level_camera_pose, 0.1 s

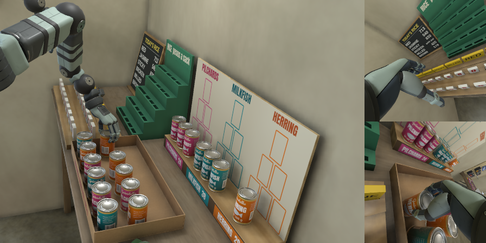R -202 593 1090, 1 100 0, 88 0 -48, 45, tips 13 11 104, 18 68 105, 3 70 105, -11 65 103. L -438 362 1345, 0 100 0, -61 0 -79, 81, tips 13 10 103, 18 -89 104, 3 -89 105, -11 -90 102. Base. Camera 669, 5 42 91, 99 -11 0
R450648522501600500588500452045t500500500i500500500m500500500r500500500 L391591586500600500439500421081t500500500i500500500m500500500r500500500 B500500500

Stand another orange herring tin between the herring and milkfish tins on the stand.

R450644522501600500588500452030t501523495i500486498m501491498r500495499
